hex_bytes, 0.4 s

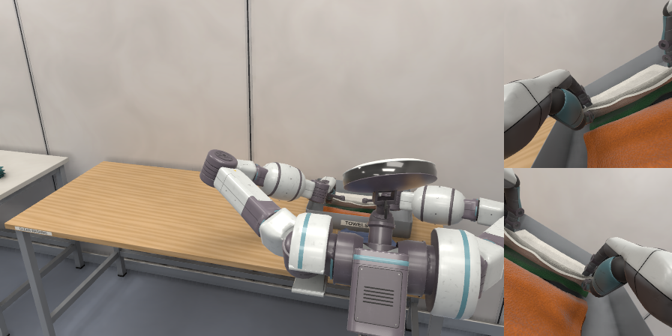R 557 929 1726, 11 87 48, 24 -49 84, 4, tips 23 46 153, 30 71 155, 6 70 154. L 343 931 1798, 20 86 47, -24 50 -83, 5, tips 22 -47 152, 30 -72 154, 6 -73 153. Base. Camera 1799, -1 40 92, 100 2 0

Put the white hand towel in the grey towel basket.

8018047F581F806805E107EE7288308048A88197FE8508148027FB7F57ED8027FEE347E290784E8017588327FD7A1824800800800
